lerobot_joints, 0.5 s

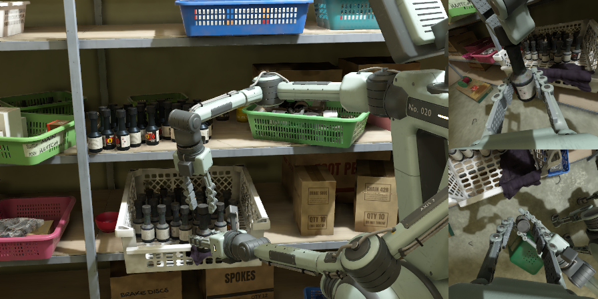R joints 81 62 -86 97 82 -103 -10, 497 -385 272, -21 -21 -96, -70 71 0, 44. L joints 48 -9 -91 60 -133 -1 3, 498 -398 172, 26 -94 -24, -96 -27 0, 37. Torso joints 214. Camera 867 945 808, -30 -91 -27, -95 31 -2
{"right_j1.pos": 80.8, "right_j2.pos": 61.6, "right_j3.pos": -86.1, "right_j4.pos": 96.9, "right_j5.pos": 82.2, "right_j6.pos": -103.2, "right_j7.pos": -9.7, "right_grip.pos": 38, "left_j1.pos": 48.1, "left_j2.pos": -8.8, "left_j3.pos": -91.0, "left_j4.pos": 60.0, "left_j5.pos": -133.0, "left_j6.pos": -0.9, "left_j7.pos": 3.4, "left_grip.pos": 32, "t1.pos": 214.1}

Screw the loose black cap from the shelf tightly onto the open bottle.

{"right_j1.pos": 80.7, "right_j2.pos": 70.2, "right_j3.pos": -86.6, "right_j4.pos": 109.0, "right_j5.pos": 76.3, "right_j6.pos": -91.8, "right_j7.pos": -57.2, "right_grip.pos": 38, "left_j1.pos": 48.1, "left_j2.pos": -8.9, "left_j3.pos": -91.2, "left_j4.pos": 59.8, "left_j5.pos": -132.9, "left_j6.pos": -1.1, "left_j7.pos": 3.5, "left_grip.pos": 30, "t1.pos": 215.3}
